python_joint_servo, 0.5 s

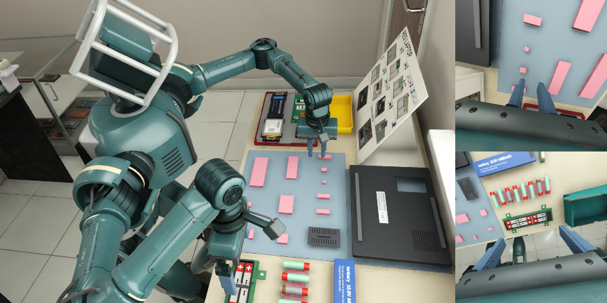R joints 114 71 -82 114 -68 115 -131, 351 -325 254, -1 0 -100, 0 -100 0, 110. L joints 92 40 -92 97 91 -90 -33, 478 176 75, 0 2 -100, -100 0 0, 26. Torso joints 267. Base. Camera 507 -690 866, -26 71 -66, 97 21 -15
right.servo_j([1.991, 1.232, -1.427, 1.987, -1.193, 2.003, -2.292])
right.gripper.move(0.110)
left.servo_j([1.607, 0.697, -1.606, 1.697, 1.587, -1.578, -0.570])
left.gripper.move(0.026)
torso.move(0.267)
base.move(0.000, 0.000, 0.000)

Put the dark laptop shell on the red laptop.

right.servo_j([1.991, 1.232, -1.427, 1.986, -1.192, 2.003, -2.291])
left.servo_j([1.582, 0.291, -1.575, 1.175, 1.574, -1.580, -0.683])
